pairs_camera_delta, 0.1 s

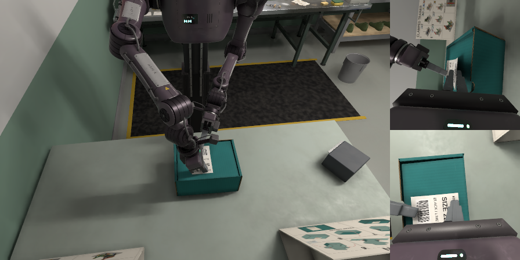R 33 138 825, 38 62 69, 8 72 -69, 0. L 22 63 890, -30 91 -29, -2 29 96, 6. Base. Camera 839, -1 -66 -75

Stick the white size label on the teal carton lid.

R: position x=+0 y=+3 z=+4 rotation rx=+0.2 ry=-0.1 rz=+0.1 grip=+1 | L: position x=+0 y=+1 z=+0 grip=+2 | base forward=+0 left=+0 turn_left=+0.0
